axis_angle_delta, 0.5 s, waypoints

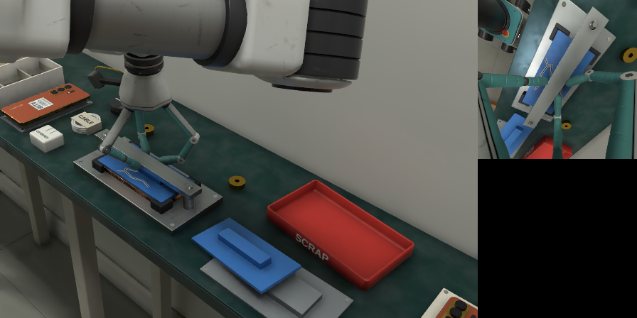R 455 5 24, 0 0 -100, 100 3 0, 34, tips 0 -25 167, 19 12 166, -19 12 167. Base. Camera -36 -615 623, 62 53 -58, 68 -73 6

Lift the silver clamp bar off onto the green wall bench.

position: 0.0 0.0 2.0; rotation: 0.38 -0.74 0.56 0.1; gripper: 1.9; thumb: 0.0 0.5 -0.2; index: -0.1 -0.4 0.0; middle: 0.1 -0.4 -0.1
base: 0.0 0.0 0.0
